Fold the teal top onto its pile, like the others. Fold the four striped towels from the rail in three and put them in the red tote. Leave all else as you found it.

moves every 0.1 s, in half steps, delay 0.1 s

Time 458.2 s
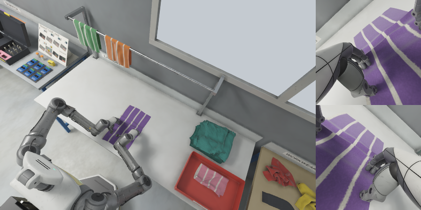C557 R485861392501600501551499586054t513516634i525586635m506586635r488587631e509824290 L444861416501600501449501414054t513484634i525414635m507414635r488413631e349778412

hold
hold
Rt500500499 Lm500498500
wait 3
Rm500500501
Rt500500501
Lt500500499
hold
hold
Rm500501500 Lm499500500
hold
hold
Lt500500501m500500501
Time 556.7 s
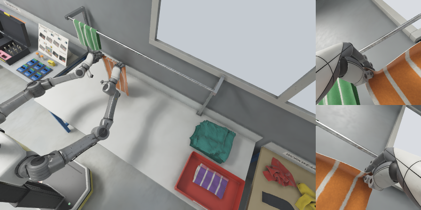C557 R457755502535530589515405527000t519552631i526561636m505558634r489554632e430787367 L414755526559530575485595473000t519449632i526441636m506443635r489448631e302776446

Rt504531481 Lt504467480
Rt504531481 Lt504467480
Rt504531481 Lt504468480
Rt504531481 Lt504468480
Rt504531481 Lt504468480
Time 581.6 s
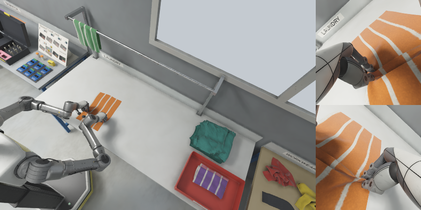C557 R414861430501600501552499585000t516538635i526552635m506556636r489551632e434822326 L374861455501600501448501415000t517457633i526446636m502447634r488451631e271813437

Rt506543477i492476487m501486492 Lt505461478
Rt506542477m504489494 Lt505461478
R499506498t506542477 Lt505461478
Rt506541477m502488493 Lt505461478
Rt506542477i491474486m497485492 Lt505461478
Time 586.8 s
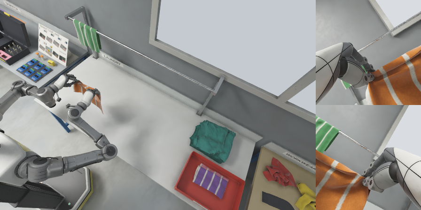C557 R417761435531564570534424555000t517543634i527555636m504553635r489549631e448796336 L377760460549564560466577445000t517457633i526445636m502447634r488451631e271783452

Rt506541477 Lt505462478
Rt506541477 Lt505461478
Rt506541477 Lt505461478
Rt506541477 Lt505462478
Rt506541477 Lt505462478
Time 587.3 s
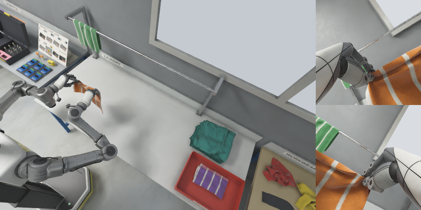C557 R417761435531564570534424555000t517543634i527555636m504553635r489549631e448796336 L377760460549564560466577445000t517457633i526445636m502447634r488451631e271783452

Rt506541477 Lt505462478
Rt506541477 Lt505461478
Rt506541477 Lt505461478
Rt506541477 Lt505461478
Rt506541477 Lt505462478
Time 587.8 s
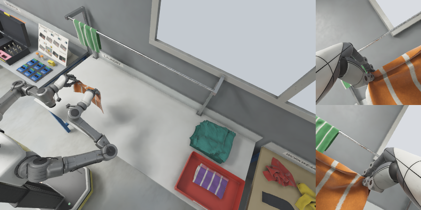C557 R417761435531564570534424555000t517543634i527555636m504553635r489549631e448796336 L377760460549564560466577445000t517457633i526445636m502447634r488451631e271783452

Rt506541477 Lt505462478
Rt506541477 Lt505462478
Rt506541477 Lt505461478
Rt506541477 Lt505461478
Rt506541477 Lt505462478
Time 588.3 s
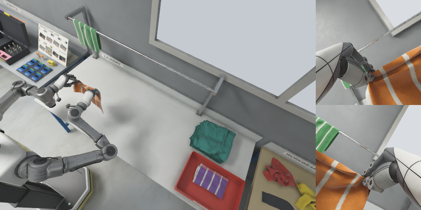C557 R417761435531564570534424555000t517543634i527555636m504553635r489549631e448796336 L377760460549564560466577445000t517457633i526445636m502447634r488451631e271783452

Rt506541477 Lt505462478
Rt506541477 Lt505462478
Rt506541477 Lt505461478 B500498500
Rt506541477 Lt505461478 B500495500
Rt506541477 Lt505462478 B500490500
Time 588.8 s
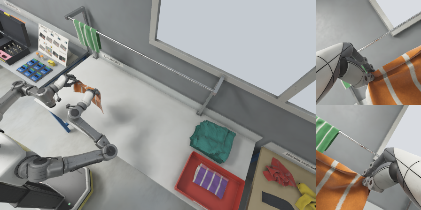C557 R417761435531564570534424555000t517543634i527555636m504553635r489549631e448796336 L377760460549564560467577445000t517457633i526445636m502447634r488451631e271783452

Rt506541477 Lt505462478 B500486500
Rt506541477 Lt505462478 B500481500
Rt506541477 Lt505461478 B499477499
Rt506541477 Lt505461478 B499473499
Rt506541477 Lt505462478 B500469499
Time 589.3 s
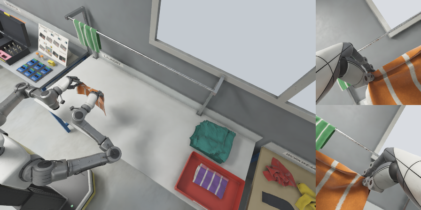C557 R426761430531564570534424555000t517543634i527555636m504553635r489549631e455796332 L386761455549564560466577445000t517457633i526445636m502447634r488451631e279783447

Rt506541477 Lt505462478 B500465500
Rt506541477 Lt505462478 B499461499
Rt506541477 Lt505461478 B499457499
Rt506541477 Lt505461478 B500453499
Rt506541477 Lt505461478 B500450499
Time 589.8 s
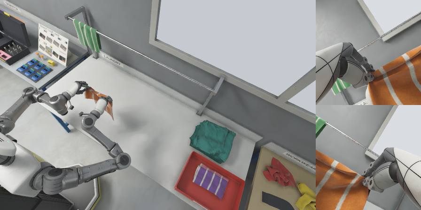C557 R443760420531564570534424555000t517543634i527555636m504553635r489549631e472796321 L403760444549564559466577445000t517457633i526445636m502447634r488451631e295783438

Rt506541477 Lt505462478 B499447499
Rt506541477 Lt505462478 B499444499
Rt506541477 Lt505461478 B499441499
Rt506541477 Lt505461478 B499438499
Rt506541477 Lt505461478 B499436499
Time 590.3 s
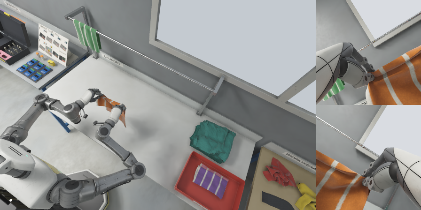C557 R469761404531564570534424555000t517543634i527555636m504553635r489549631e497796306 L429760429549564559466577446000t517457633i526445636m502447634r488451631e321783423

Rt506541477 Lt505462478 B499433498
Rt506541477 Lt505462478 B499430498
Rt506541477 Lt505461478 B499429499
Rt506541477 Lt505461478 B499428499
Rt506541477 Lt505461478 B499426498
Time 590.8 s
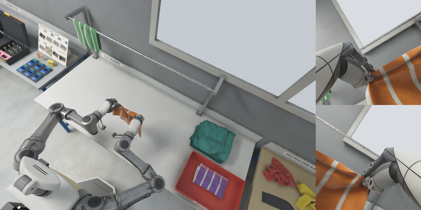C557 R501761384532564570534424555000t517543634i527555636m504553635r489549631e528796287 L462760410549564559466577446000t517457633i526445636m502447634r488451631e352783405

Rt506541477 Lt505462478 B499425498
Rt506541477 Lt505462478 B499424499
Rt506541477 Lt505461478 B499423499
Rt506541477 Lt505461478 B499423499
Rt506541477 Lt505461478 B499423498
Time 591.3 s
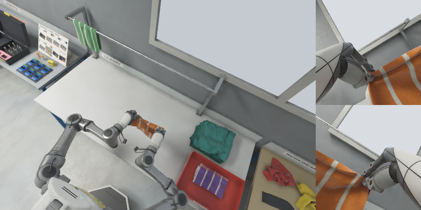C557 R537761363532564570535424555000t517543634i527555636m504553635r489549631e562796265 L497760388550564559465577446000t517457633i526445636m502447634r488451631e387783384

Rt506541477 Lt505462478 B499423498
Rt506541477 Lt505462478 B499423498
Rt506541477 Lt505461478 B499423499
Rt506541477 Lt505461478 B499424499
Rt506541477 Lt505461478 B499426498
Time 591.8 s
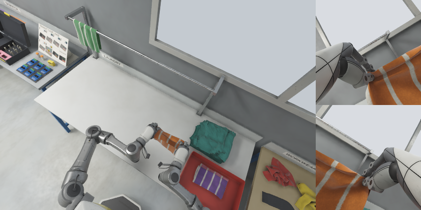C557 R572761340532564569535424554000t517543634i527555636m504553635r489549631e597796243 L533760366550564559465577446000t517457633i526445636m502447634r488451631e423783362

Rt506541477 Lt505462478 B499427498
Rt506541477 Lt505462478 B499428499
Rt506541477 Lt505461478 B499429499
Rt506541477 Lt505461478 B499432499
Rt506541477 Lt505461478 B499434498
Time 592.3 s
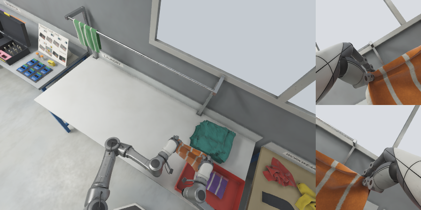C557 R606761319533564569535424554000t517543634i527555636m504553635r489549631e630796221 L566760345550564558465577446000t517457633i526445636m502447634r488451631e457783342

Rt506541477 Lt505462478 B499436498
Rt506541477 Lt505462478 B499438499
Rt506541477 Lt505462478 B499442499
Rt506541477 Lt505461478 B499445499
Rt506541477 Lt505461478 B499448499
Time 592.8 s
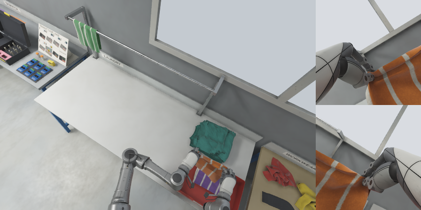C557 R634761301533564569536424554000t517543634i527555636m504553635r489549631e659796203 L595760327551564558465577447000t517457633i526445636m502447634r488451631e486783324

Rt506541477 Lt505462478 B500451499
Rt506541477 Lt505462478 B500454499
Rt506541477 Lt505462478 B499458499
Rt506541477 Lt505462478 B499462500
Rt506541477 Lt505462478 B500466500
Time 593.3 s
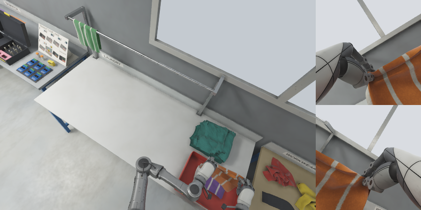C557 R656761287533564569536424554000t517543634i527555636m504553635r489549631e681796188 L617761313551564558464577447000t517457633i526445636m502447634r488451631e508783310

Rt506541477 Lt505462478 B500470499
Rt506541477 Lt505462478 B500474499
Rt506541477 Lt505462478 B500478500
Rt506541477 Lt505462478 B500482500
Rt506541477 Lt505462478 B499487500
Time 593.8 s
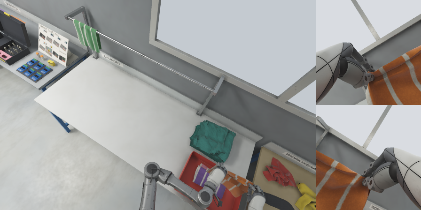C557 R668761280533564569536424554000t517543634i527555636m504553635r489549631e694796180 L629760306551564558464577447000t517457633i526445636m502447634r488451631e521783302

Rt506541477 Lt505462478 B500491500
Rt506541477 Lt505462478
Rt506541477 Lt505462478
Rt506541477 Lt505462478
Rt506541477 Lt505462478
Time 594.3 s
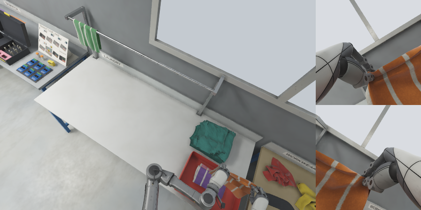C557 R670761278533564569536424554000t517543634i527555636m504553635r489549631e697796178 L631761304551564558464577447000t517457633i526445636m502447634r488451631e525783300

Rt506541477 Lt505462478
Rt506541477 Lt505462478
Rt506541477 Lt505462478
Rt506541477 Lt505462478
Rt506541477 Lt505462478
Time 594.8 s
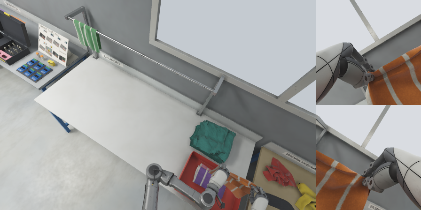C557 R670761278534564569536424554000t517543634i527555636m504553635r489549631e697796178 L631760304551564558464577447000t517457633i526445636m502447634r488451631e525783300

Rt506541477 Lt505462478
Rt506541477 Lt505462478
Rt506541477 Lt505462478
Rt506541477 Lt505462478
Rt506541477 Lt505462478
Rt506541477 Lt505462478
Rt506541477 Lt505462478
Rt506541477 Lt505462478
R492504495t506541477 L491504494t505462478
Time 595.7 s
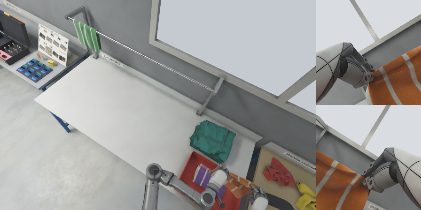C557 R670761278534564569536424554000t517543634i527555636m504553635r489549631e697796178 L631760304551564558464577447000t517457633i526445636m502447634r488451631e525783300

R484510489498500501500t506541477 L483514487498500501500t505462478
R475518482497498502500t506541477 L474522481497498502500t505462478
R470520478497498502500t506541477 L469526477497498502500t505462478
R466524476497498502500t506541477 L467532473497498502500t505462478
R464526475495498503500t506541477 L464534473495498503500t505462478e481522493
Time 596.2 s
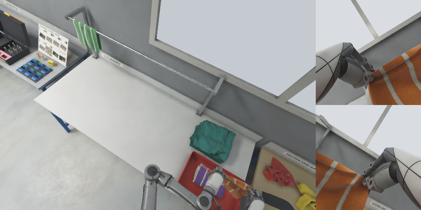C557 R665765274532566568536425556000t517543634i527555636m504553635r489549631e696798178 L626766300550566557464575445000t517457633i526445636m502447634r488451631e522786299

R465528474495498503500t506541477 L463536471495498503500t505462478e480520494
R465528474495498503500t506541477 L462534469495498503500t505462478e481522493
R464530475495498503500t506541477 L463536471495498503500t505462478e482526490
R468528478495498503500t506541477 L467534473493498504500t505462478e485524491
R471528480495498503500t506541477 L471534476494498506500t505462478e488520491
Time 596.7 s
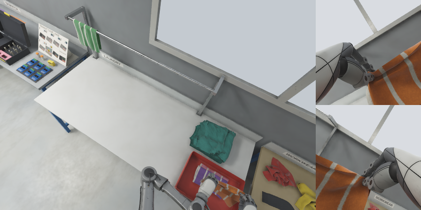C557 R656773268529570566537429559000t517543634i527555636m504553635r489549631e692804178 L616776293547569554463572441000t517457633i526445636m502447634r488451631e517793297

R475528482493498504500t506541477 L475532478496498505500t505462478
R480524486493498504500t506541477 L481530484495498503500t505462478
R487522490t506541477e497506495 L487526490495498503500t505462478
R492518495495500503500t506541477e501502494 L494522494495498503500t505462478
R501516502495500503500t506541477e500504493 L501518502495498503500t505462478
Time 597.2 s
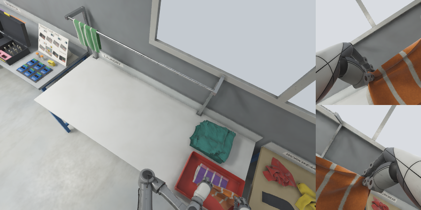C557 R650780265526573563539432563000t517543634i527555636m504553635r489549631e690808178 L611784289544573552462567437000t517457633i526445636m502447634r488451631e514799295

R506514510495498503500t506541477 L505514509495500503500t505462478
R509512515495498503500t506541477 L508512516495500503500t505462478
R512510519495500503500t506541477 L510510520495500503500t505462478
R514510522494500501500t506541477 L514510522495500503500t505462478
R515510524494500501500t506541477 L515510524495500503500t505462478e496490505
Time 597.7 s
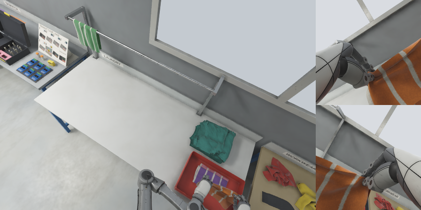C557 R653785269523577559540437567000t517543634i527555636m504553635r489549631e690809177 L613788293541577548460563433000t517457633i526445636m502447634r488451631e513799294

R515512524495500503500t506541477 L515510524495500503500t505462478
R515512524498500504500t506541477 L515512524495500503500t505462478
R515512524495500503500t506541477 L513512525495500503500t505462478
R516512526495500503500t506541477 L514512527495500503500t505462478
R515512528493500504500t506541477e504490507 L516512530493500504500t505462478
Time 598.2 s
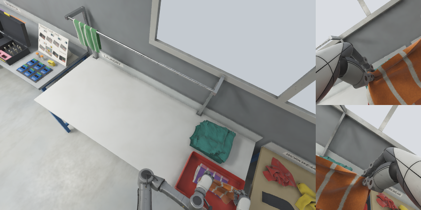C557 R657788276521581555542442570000t517543634i527555636m504553635r489549631e690808177 L617792300538581544458558430000t517457633i526445636m502447634r488451631e512798295

R518512529493500504500t506541477e502488508 L518512529492502502500t505462478
R519514531493500504500t506541477e501492509 L518514529492502502500t505462478
R518514529493500504500t506541477e499494510 L516514530495500503500t505462478
R518514529493500504500t506541477e499494510 L517514532495500503500t505462478
R518516529495500503500t506541477e499496510 L519516531493500504500t505462478
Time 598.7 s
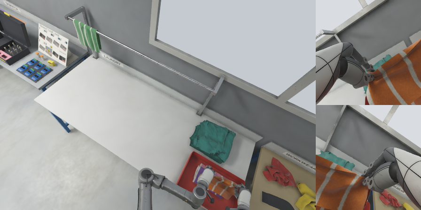C557 R662793284518586549544449574000t517543634i527555636m504553635r489549631e690806180 L622797308536585539455552427000t517457633i526445636m502447634r488451631e513797295

R516518530495500503500t506541477e497498511 L518518529493500504500t505462478
R519520531495500503500t506541477e497496511 L518520529495500503500t505462478
R520520532496500505500t506541477 L519520531495500503500t505462478
R520522532495500503500t506541477 L520522532493500504500t505462478
R519522531495500503500t506541477 L518522533494500501500t505462478e513494502
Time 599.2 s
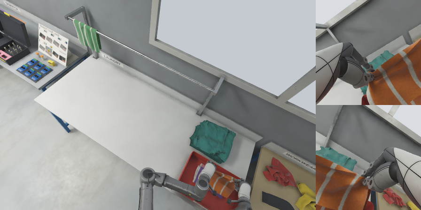C557 R667799293514589544546455576000t517543634i527555636m504553635r489549631e690805182 L628803317532589533453545424000t517456633i526445636m502447634r488451631e515796296

R518522529495500503500t506541477 L516524530494500501500t505462478
R517524527493500504500t506541477 L515524528495500503500t505462478
R515526524493500504500t506541477 L513526525495500503500t505462478
R513526520495500503500t506541477 L513526520495500503500t505462478
R509528518495500503500t506541477 L509528515493500504500t505462478
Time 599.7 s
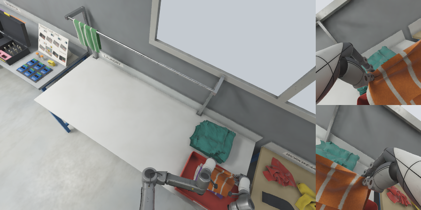C557 R672806300511592538547462579000t517543634i527555636m504553635r489549631e689804186 L632810325529592528452539421000t517456633i526445636m502447634r488451631e519795296

R508532514493500504500t506541477 L507532512493500504500t505462478
R506536510493500504500t506541477 L505536511493500504500t505462478
R505538509493500504500t506541477e494504506 L506536510493500504500t505462478
R504534507493500504500t506541477e494502506 L505532509495500503500t505462478
R503528505495500503500t506541477e494504506 L503528505495500503500t505462478
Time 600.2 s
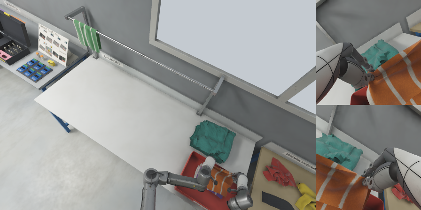C557 R674816304507595532549469582000t517543634i527555636m504553635r489549631e687805188 L634820328525594522451531419000t517456633i526445636m502447634r488451631e521797295

R502518503t506541477e496502505 L501518502t505462478
Rt506541477 Lt505462478
Rt506541477 Lt505462478
Rt506541477 Lt505462478
Rt506541477 Lt505462478
